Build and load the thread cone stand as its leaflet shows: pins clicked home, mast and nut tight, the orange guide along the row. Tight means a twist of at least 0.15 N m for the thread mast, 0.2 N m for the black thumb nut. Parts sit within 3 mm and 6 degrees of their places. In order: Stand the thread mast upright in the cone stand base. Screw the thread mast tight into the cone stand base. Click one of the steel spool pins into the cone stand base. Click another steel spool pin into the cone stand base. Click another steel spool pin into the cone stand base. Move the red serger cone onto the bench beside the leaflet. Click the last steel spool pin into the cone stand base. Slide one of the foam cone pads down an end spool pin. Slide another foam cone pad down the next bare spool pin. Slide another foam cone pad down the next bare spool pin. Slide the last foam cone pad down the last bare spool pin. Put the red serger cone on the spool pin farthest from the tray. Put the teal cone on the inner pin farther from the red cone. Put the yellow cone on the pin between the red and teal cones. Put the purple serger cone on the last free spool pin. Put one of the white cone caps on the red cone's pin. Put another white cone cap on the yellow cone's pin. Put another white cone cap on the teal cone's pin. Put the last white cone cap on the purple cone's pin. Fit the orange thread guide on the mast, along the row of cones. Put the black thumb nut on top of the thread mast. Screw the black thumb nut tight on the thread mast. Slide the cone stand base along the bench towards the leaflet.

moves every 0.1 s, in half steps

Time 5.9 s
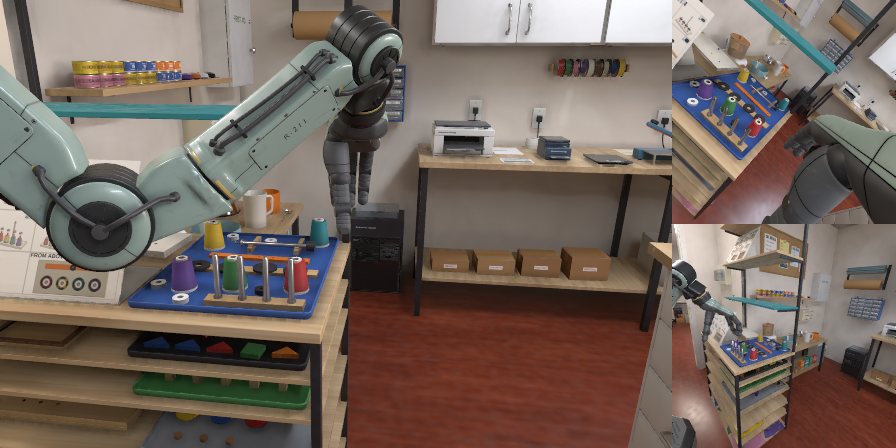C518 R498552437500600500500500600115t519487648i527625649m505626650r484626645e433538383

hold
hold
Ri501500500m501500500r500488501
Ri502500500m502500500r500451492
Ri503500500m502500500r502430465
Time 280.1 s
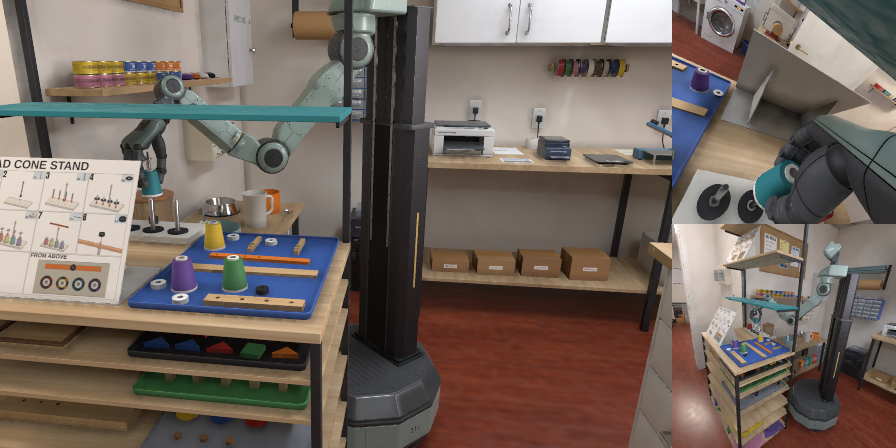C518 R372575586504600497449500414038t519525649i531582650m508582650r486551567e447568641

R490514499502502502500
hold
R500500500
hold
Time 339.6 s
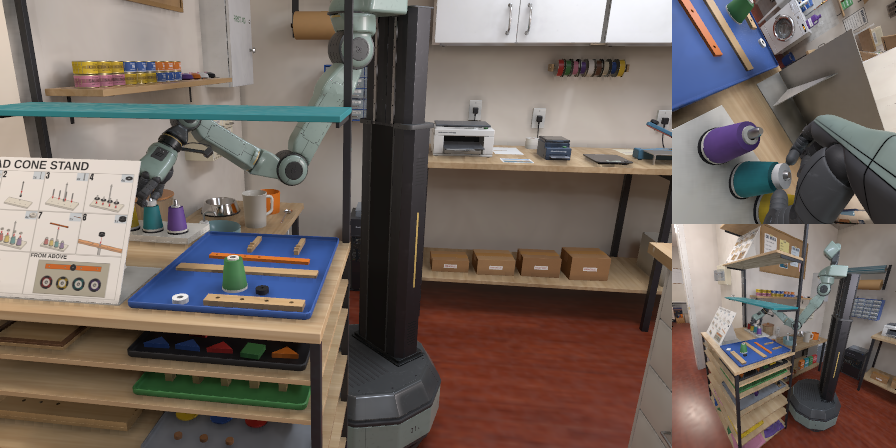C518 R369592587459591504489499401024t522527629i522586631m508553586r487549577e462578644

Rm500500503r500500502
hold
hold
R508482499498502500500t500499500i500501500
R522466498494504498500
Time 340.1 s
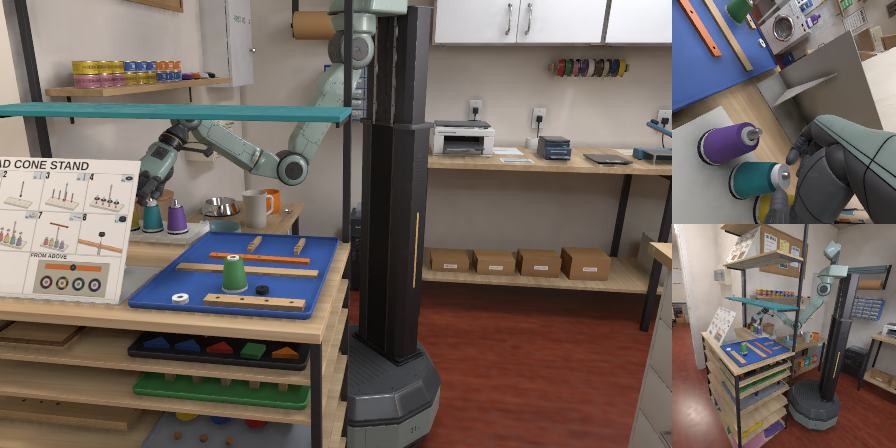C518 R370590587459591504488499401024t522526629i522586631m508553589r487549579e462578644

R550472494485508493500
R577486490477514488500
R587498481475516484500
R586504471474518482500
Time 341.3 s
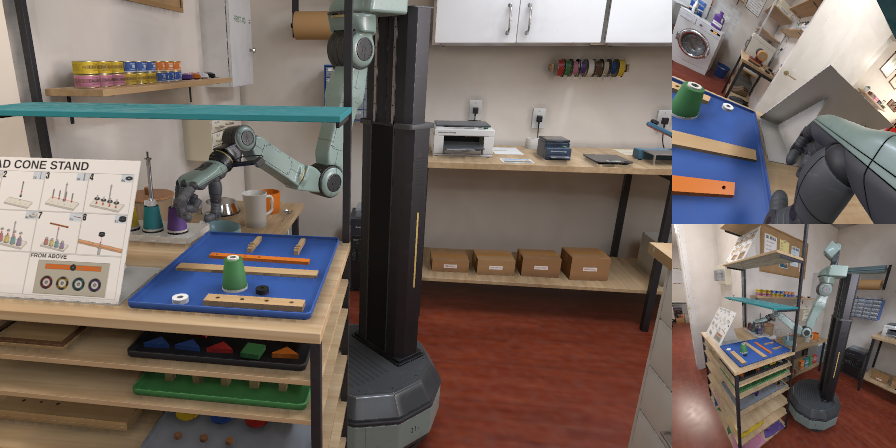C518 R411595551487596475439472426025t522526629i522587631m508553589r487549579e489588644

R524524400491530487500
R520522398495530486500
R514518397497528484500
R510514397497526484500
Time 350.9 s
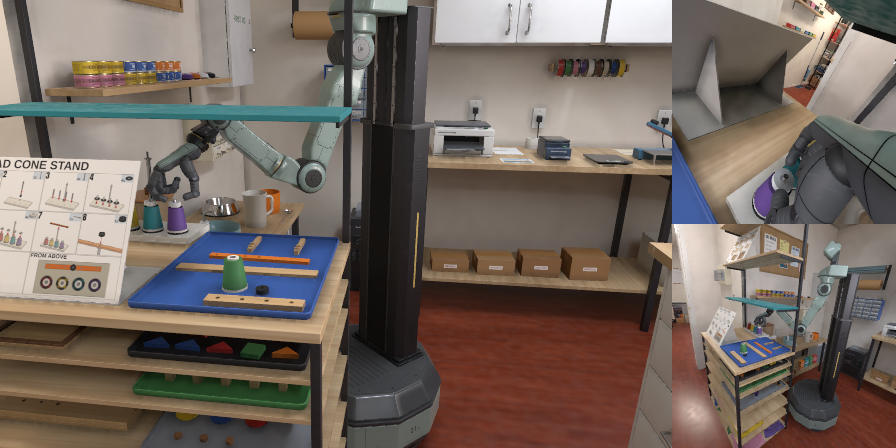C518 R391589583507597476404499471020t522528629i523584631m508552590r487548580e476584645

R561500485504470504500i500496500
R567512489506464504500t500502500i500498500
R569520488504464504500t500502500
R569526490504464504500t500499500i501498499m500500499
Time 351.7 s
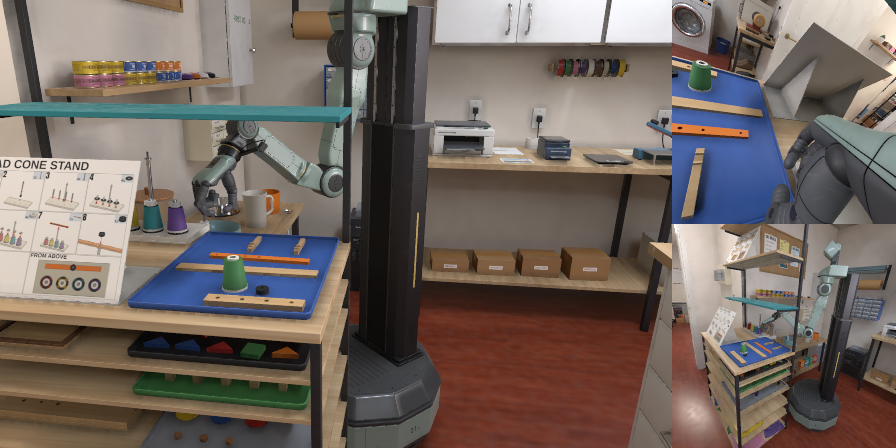C518 R421599579509599488433497426013t522533628i523579630m508552589r487548580e493590652

R548536492502476502500
R532526495500484500500
R516512499500492500500
R504504500
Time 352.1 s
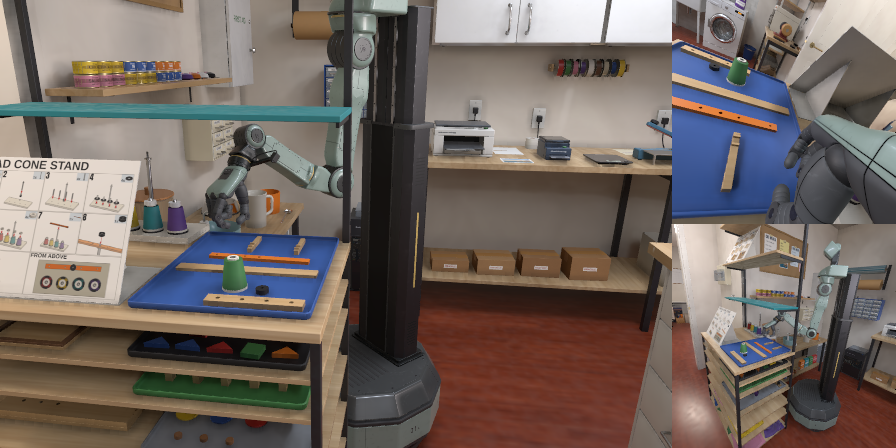C518 R428605578509599490443497418014t522533628i523580631m508552589r487548580e498591655

hold
hold
R500498500
R500490500e498490498
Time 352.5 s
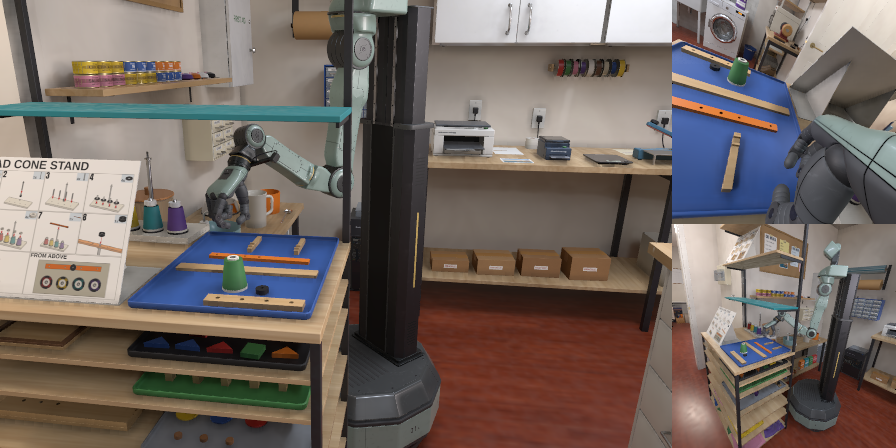C518 R428605578509599490443497418014t522533628i523580631m508552589r487548580e498591655

R500476500e498476498
R500462500e498464498
R500452500e496460496
R500452500e496460496
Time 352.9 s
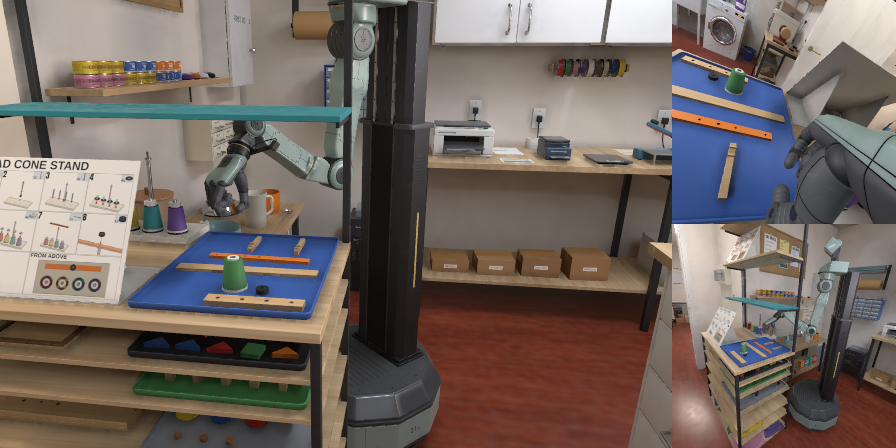C518 R428596578509599490443497418014t522533628i523580631m508552589r487548580e497584655

R500460500e498460498
R500462500e500460500
R500462500e500460500
R500462500e500460500
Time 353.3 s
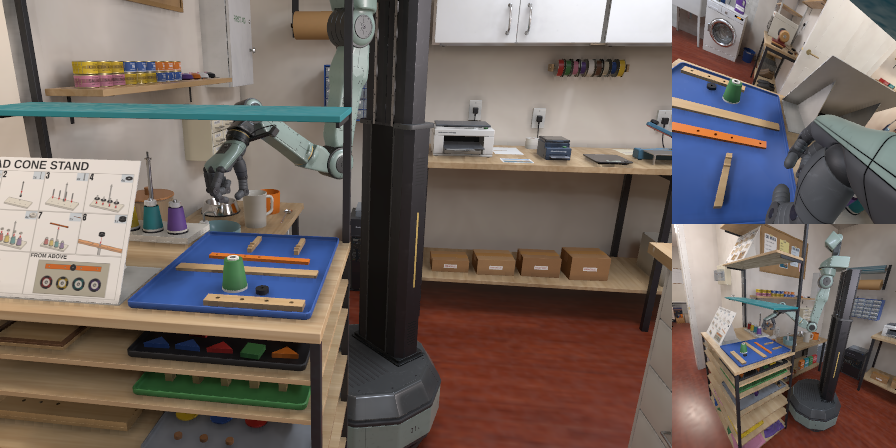C518 R428588578509599490443497418014t522533628i523580631m508552589r487548580e497575654

R500462500e500460500
R500470500e502460502
R500484500e504472504
hold
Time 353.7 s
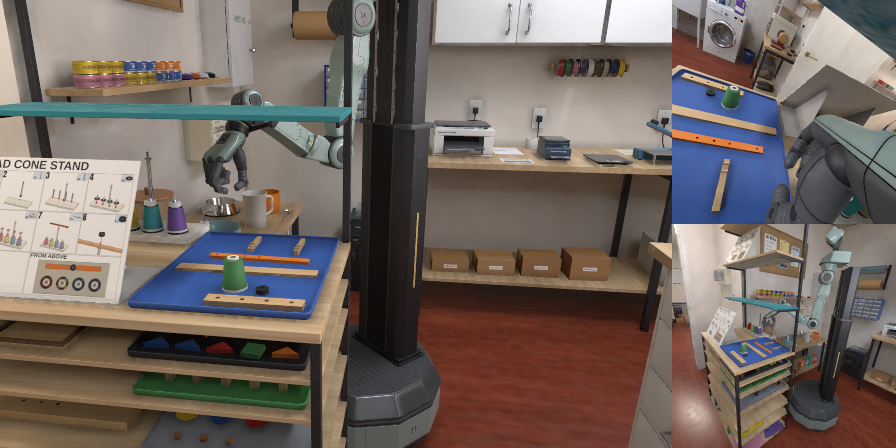C518 R428582578509599490443497418014t522533628i523580631m508552589r487548580e498567655

hold
hold
hold
R511514493502494500500
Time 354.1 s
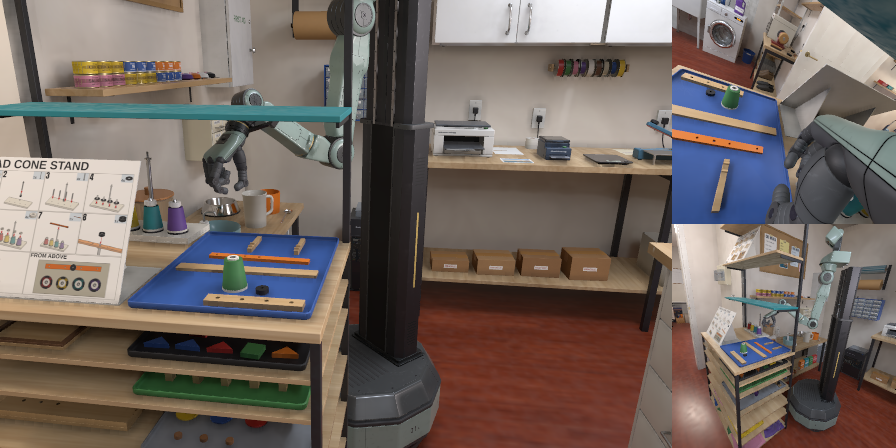C518 R429582577509599491444497418014t522533628i523580631m508552589r487548580e498567655

R523532484502488502500
R534552473502482504500
R543566462502478506500
R546570450502476506500
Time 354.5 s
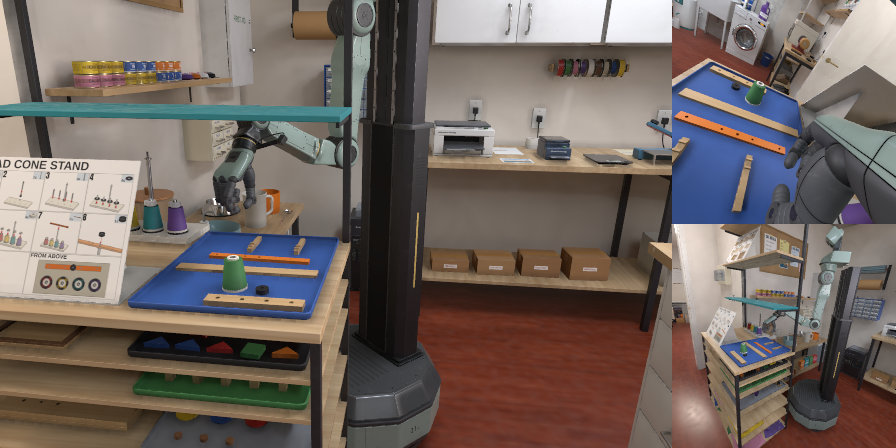C518 R437595571507600495456498410014t522533628i523580631m508552589r487548580e501568657

R545566438502474506500
R542554426502476504500
R539540417500478502500
R535524413500480502500
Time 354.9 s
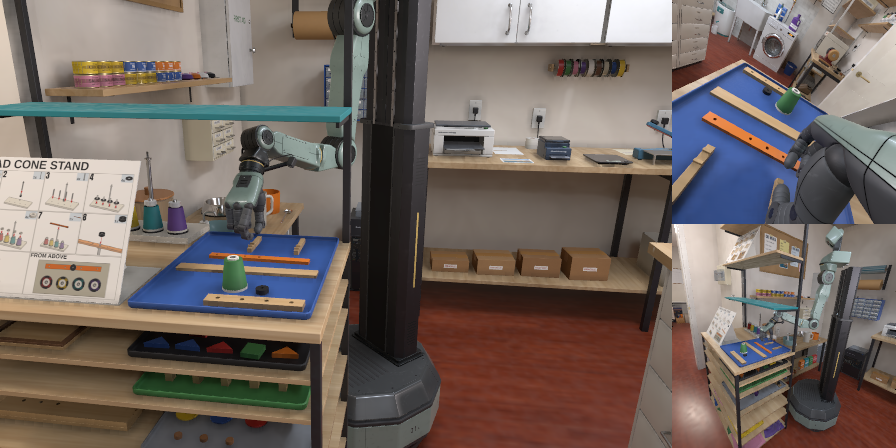C518 R446606554505600498474500404014t522533628i523580631m508552589r487548580e500567652

R529512415500482502500
R523504432500488500500
R514500455500492500500
R506498479498496500500
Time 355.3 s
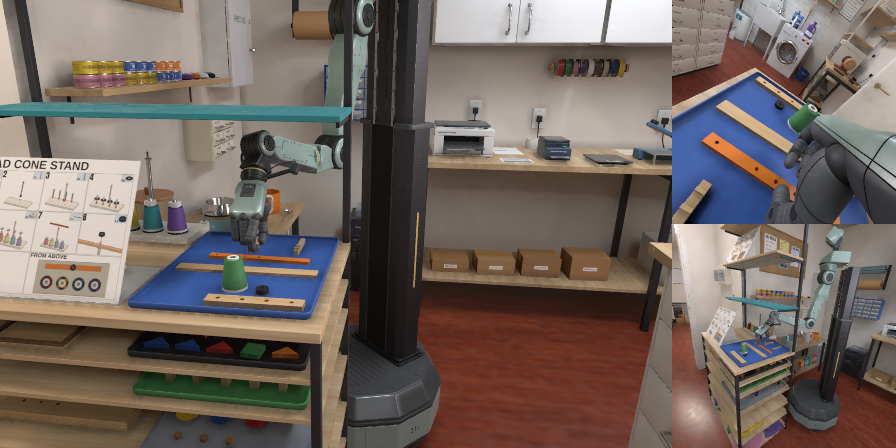C518 R450607541505600500482501402014t522533628i523580631m508552589r487548580e495565642

hold
R500498500
hold
R500502498
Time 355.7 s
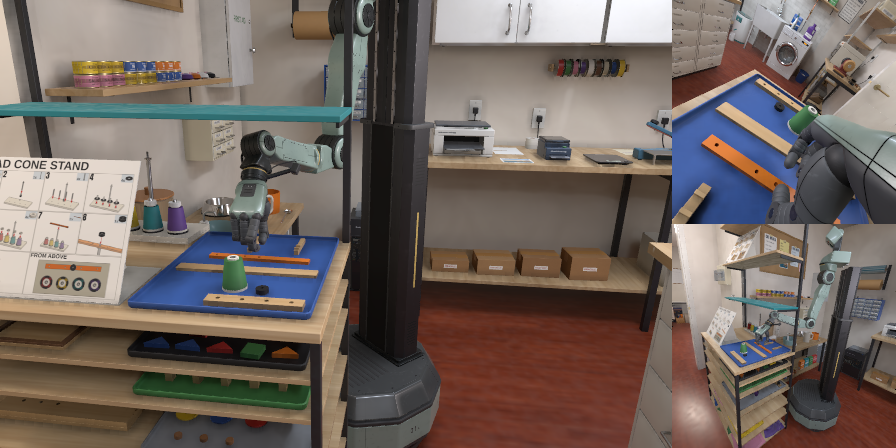C518 R450607541505600499482500402014t522533628i523580631m508552589r487548580e495565642

R500516498
R500528500
R500530500
R498526500
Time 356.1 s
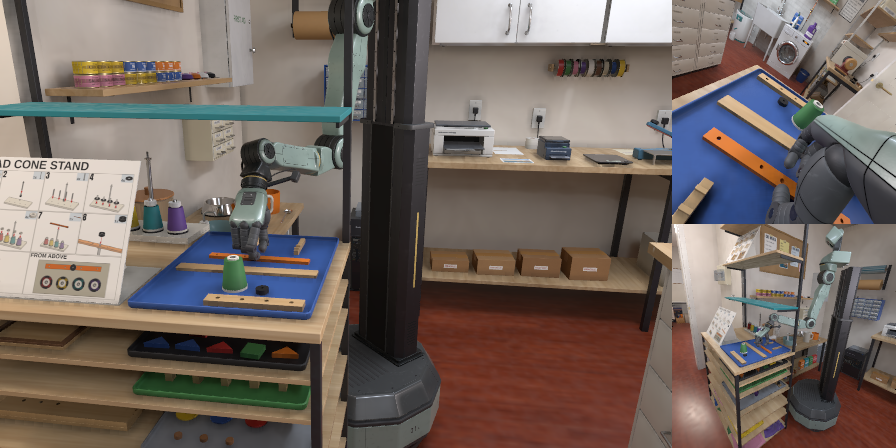C518 R450612540505600499482500402014t522533628i523580631m508552589r487548580e495565642

R500522500
R500514500
R500506500
hold
Rt500501500i500498500
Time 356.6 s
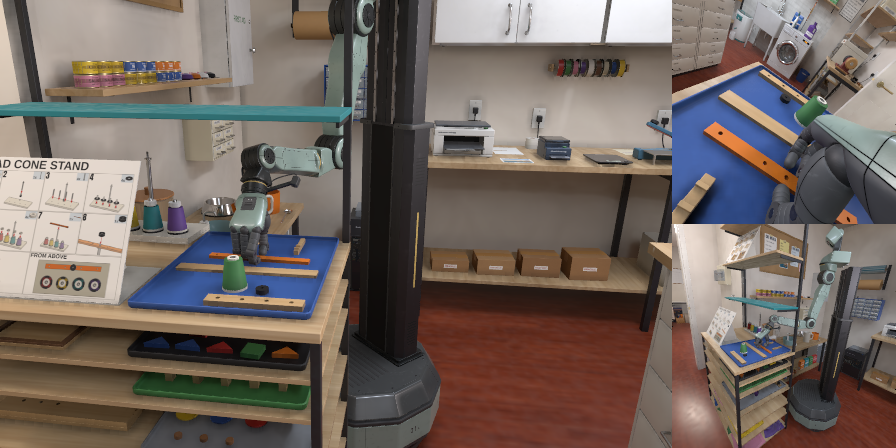C518 R450615540505600499482500402014t522533628i523580630m508552589r487548580e495565643

Rt500505500i501495500
hold
Ri501495500
Ri500496500
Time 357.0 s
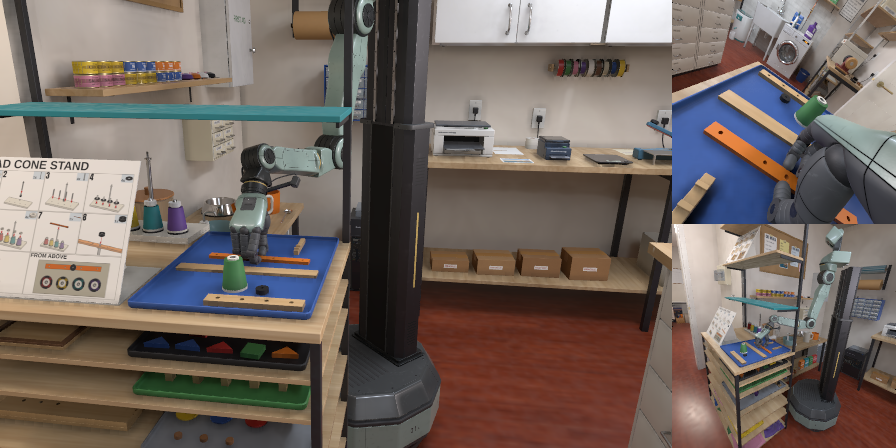C518 R450615540505600499482500402007t522538629i524574630m508552589r487548580e495565643

Rt500497500i499500500
Rt500501499i500498499m500500499r500500499
Rt501506497i501494497m500500496r500500496
Rt501509496i502492496
Rt501507497m500500496r500500496
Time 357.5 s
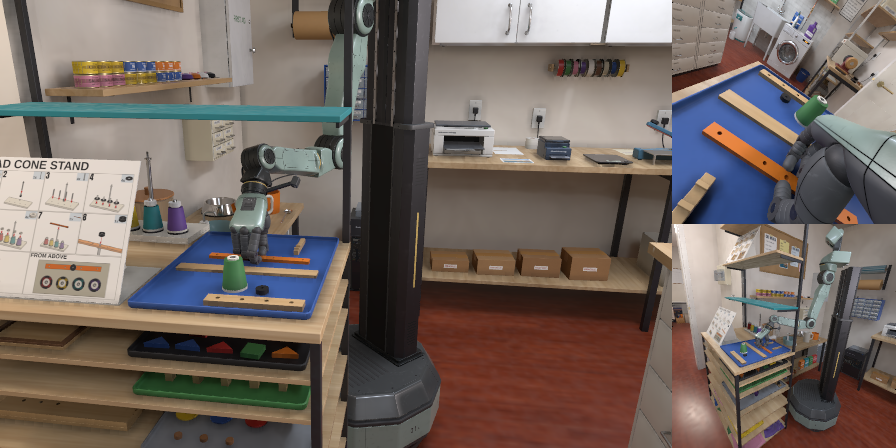C518 R450615540505600499482500402005t523538628i524572630m508552586r487548576e496565643

Rt501509497i502491496m500500496r500500497
Rm500500496r500500497
Ri501490496m500500496r500501497
R500498500m500500496r500501497
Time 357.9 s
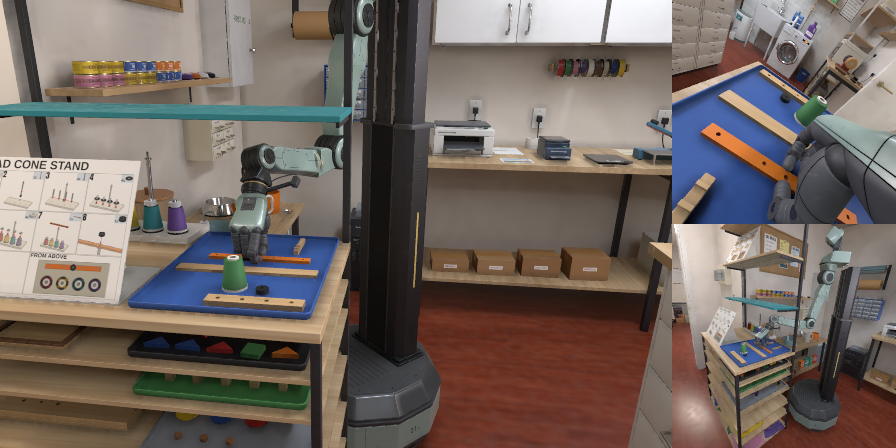C518 R450615540505600499482500402005t523538628i524572630m508552580r487549572e496565643

R500482500
R498466504m500501497r500501497
R491458519496500500500
R481456538492500501500
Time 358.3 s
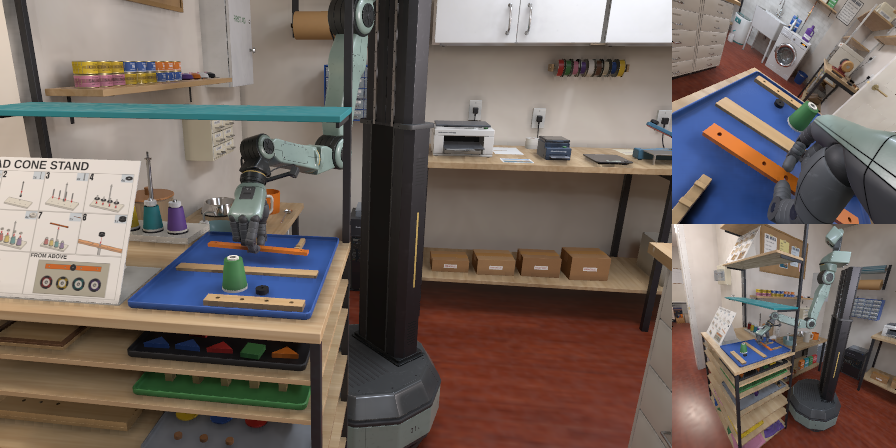C518 R449608543505600497482498402006t523538628i524572630m508553577r487550569e496566644

R471456561488498503500m500501499r500501498
R462456577486498505500
R459458584486498503500
R456458582486498503500
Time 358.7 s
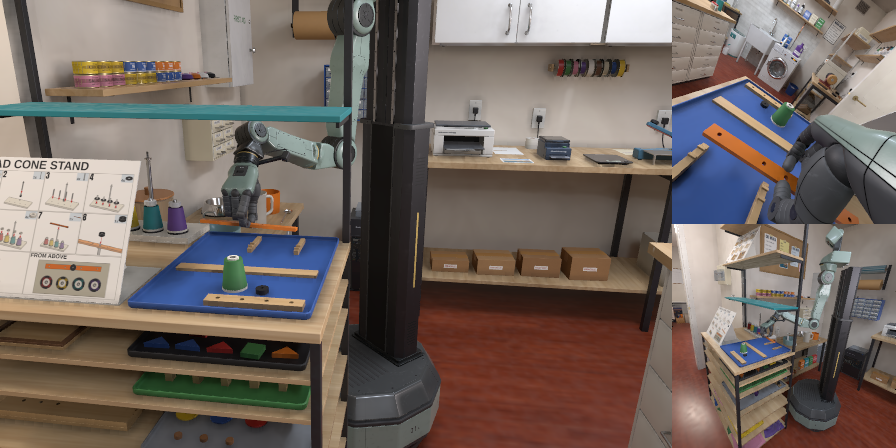C518 R440598560502599486484486402006t523538628i524572630m508554576r487551567e500567654

R454458582486500503500
R454460582488500503500
R452462582490500503500
R450462582492500503500
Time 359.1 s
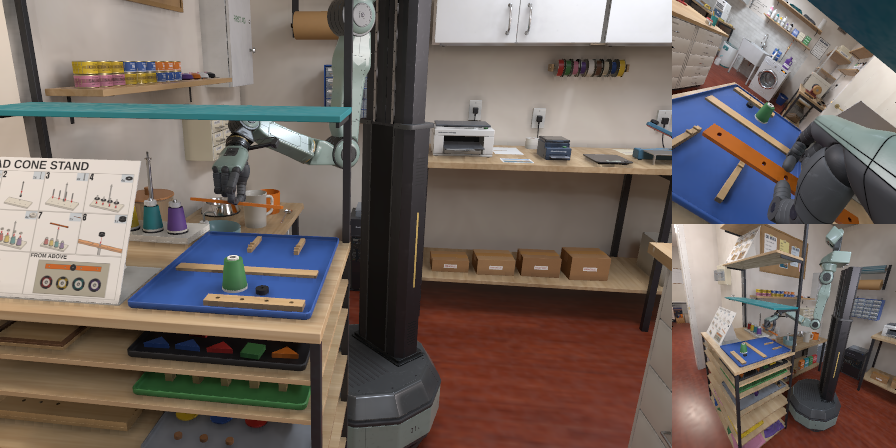C518 R430588578499597476484476404006t523538628i524572630m508554576r487551567e502568659

R448462580492500503500
R446462579494500502500
R444462577494500500500
R442464577496500500500
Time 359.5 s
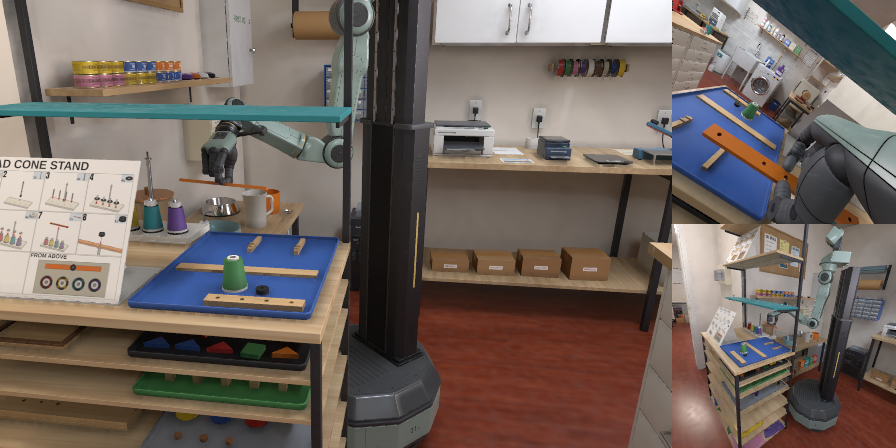C518 R418580595497595469484469406006t523538628i524572630m508554576r487551567e498568660

R438462571
R431460564502502500500
R424462556506504498500
R418460549510502497500
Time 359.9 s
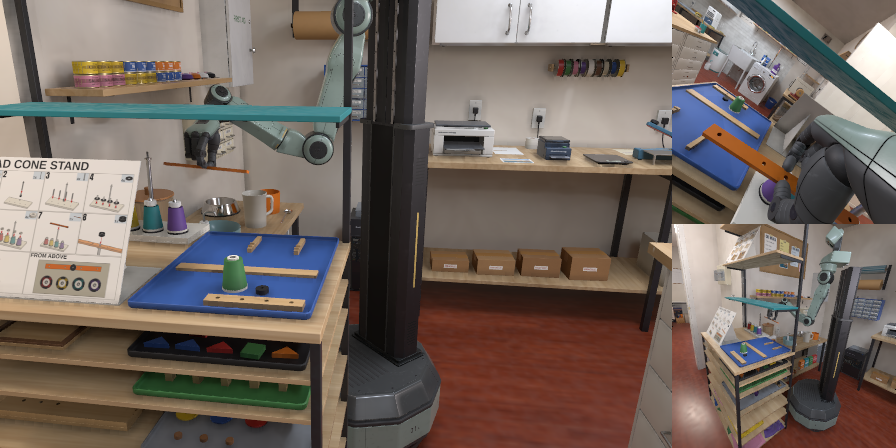C518 R403571609498596471483471406006t523538628i524572630m508554576r487551567e483565661

R415460537514502499500
R412460529516502497500
R409458515520500494500
R408458503522500494500
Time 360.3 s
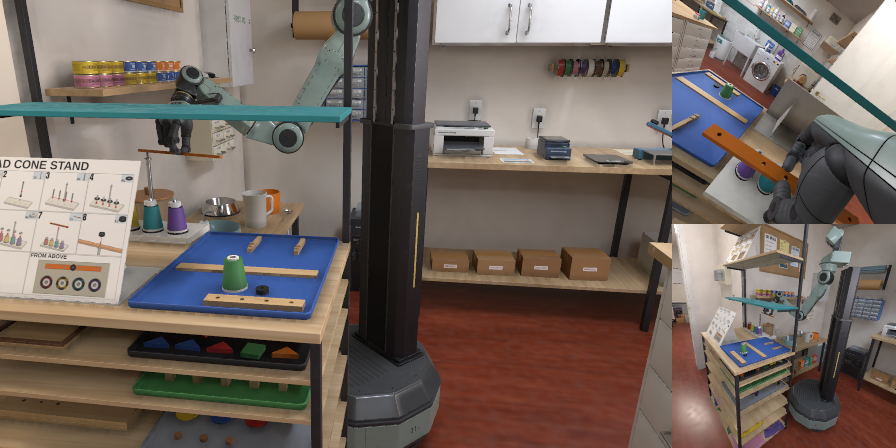C518 R383562615501599483482484403006t523538628i524572630m508554576r487551567e460556660

R411460493524498496500
R418466485524498496500
R440478473516498497500
R463494467510498499500
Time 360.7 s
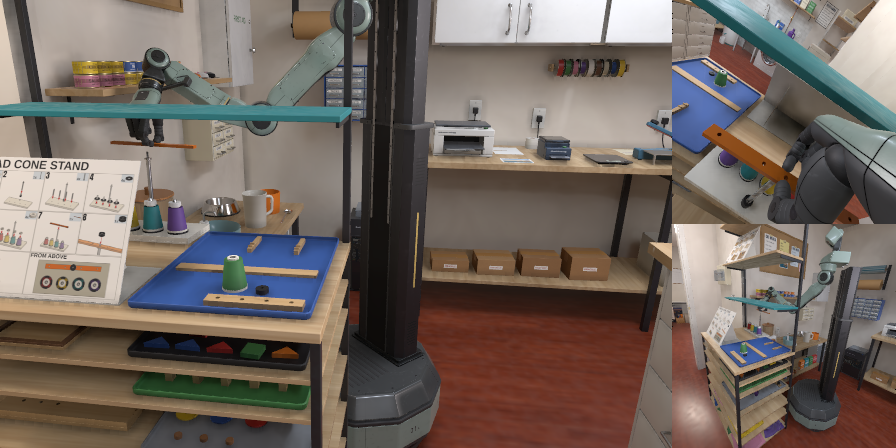C518 R367557611506600497483498401006t523538628i524572630m508554576r487551567e440541655

R481504465
R491508469502502502500
R498508480
hold
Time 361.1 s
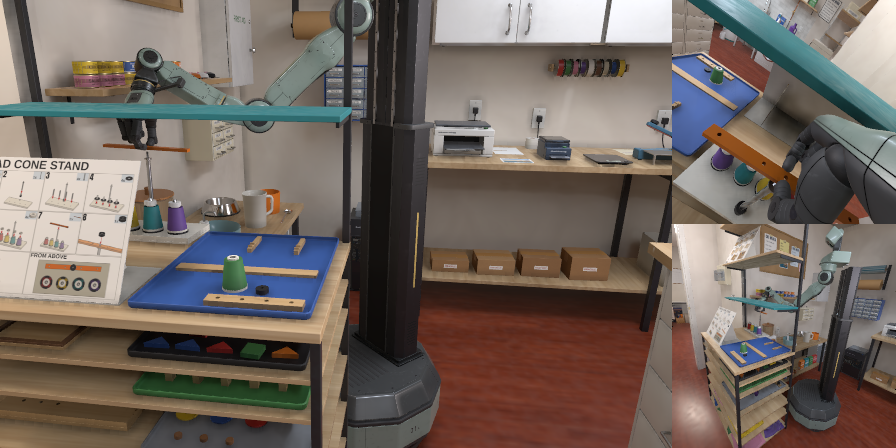C518 R365558606505600500483501401006t523538628i524572630m508554576r487551567e438538651

hold
hold
R500500502496500498500
R502500502494500496500
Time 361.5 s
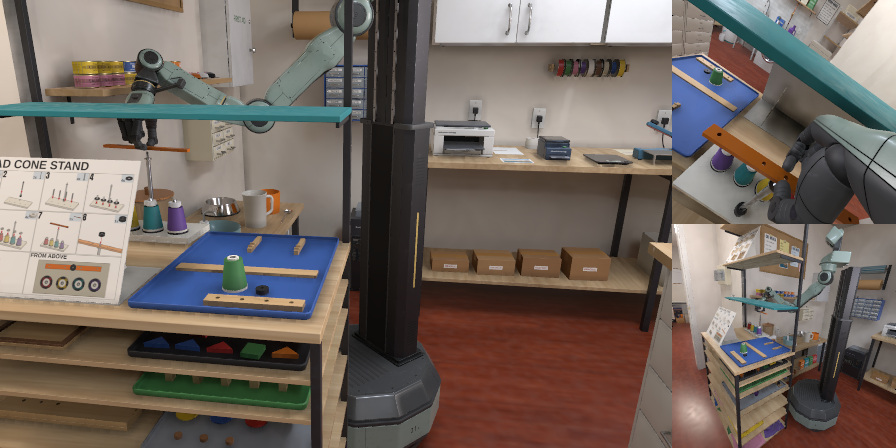C518 R365558606506600498483499402006t523538628i524572630m508554576r487551567e438539651

R502504500496500496500
R500510500
R500510500498500498500
R502508500
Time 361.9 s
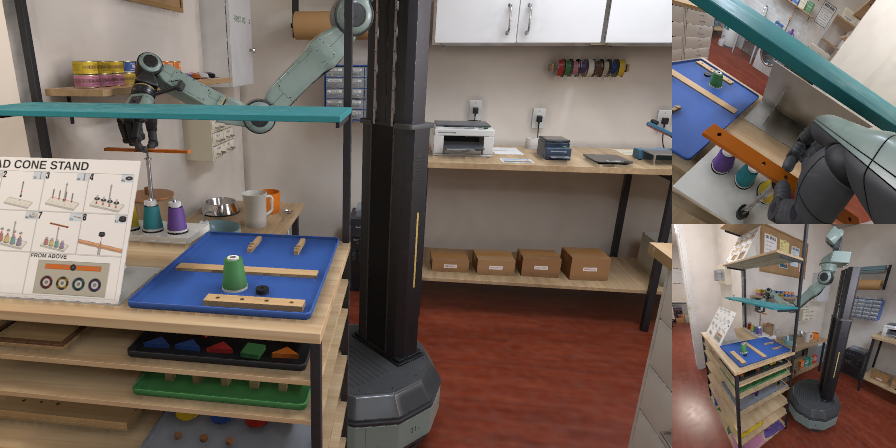C518 R366560606508600496483497402006t523538628i524572630m508554576r487551567e439539652

hold
R500502500
R500500500
hold
R500500500
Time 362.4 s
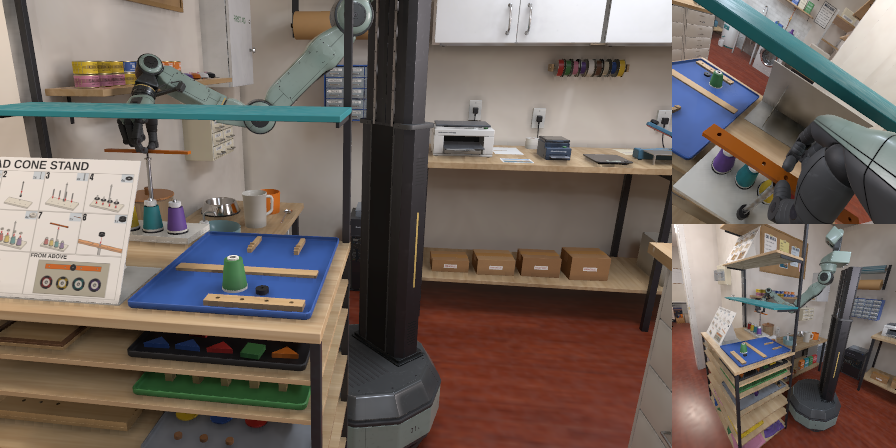C518 R366561606508600496483497402006t523538628i524572630m508554576r487551567e439539652

R500508500500498500500
R500514500500496500500
R500514500500496500500
R500512500500496500500t500507497i501492496r500501500
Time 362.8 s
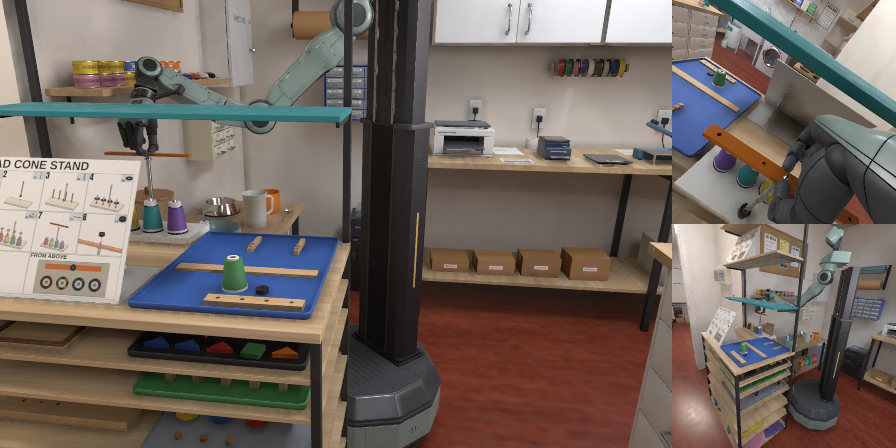C518 R366563606508600496485497401006t523538628i524572630m508554576r487551567e439540652

Rt500502499i500497499r500501500
Rt500499500i500501500r500499500
Rr500499500
Rt500499500i500501500
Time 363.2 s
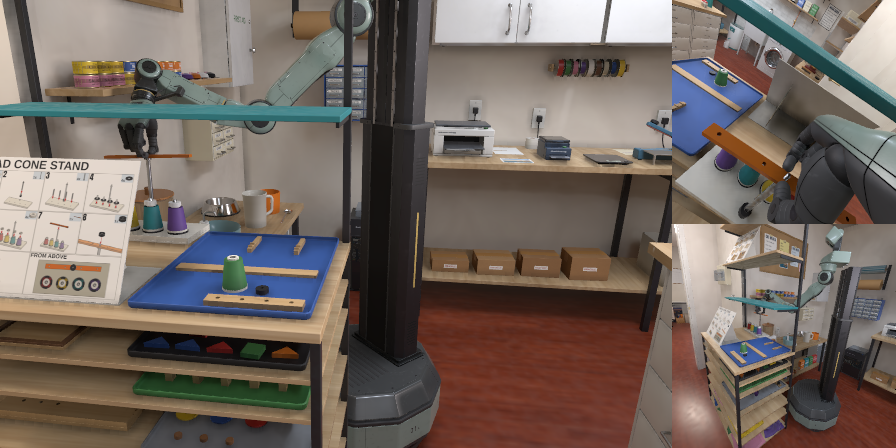C518 R366564606508600496486497401008t523537629i524573631m508554576r487551567e439540652

Rt500499500i500501500
Rt500496501i499503500
Rt500494500i499507500m500499504r500499504
Rt500496500m500500507r500499506
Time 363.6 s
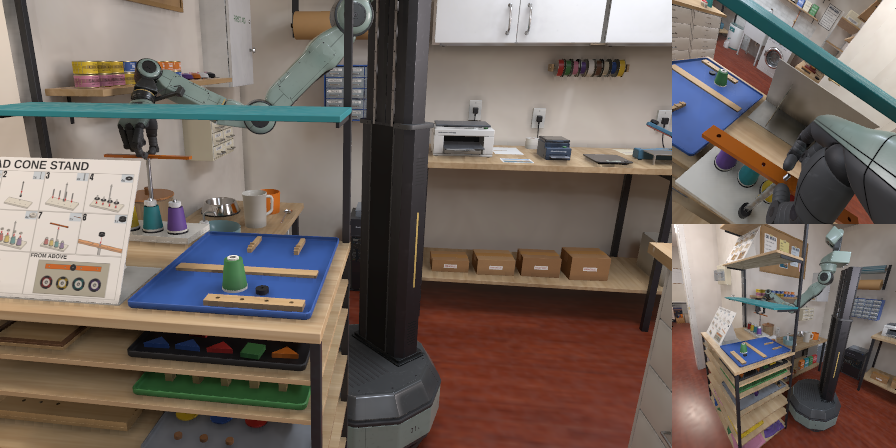C518 R366564606508600496486497401014t523533629i523577631m508554577r487550568e439540652

Rm500500507r500497508
Rm500500507r500499507
Rm500499506r500499506
Rm500499505
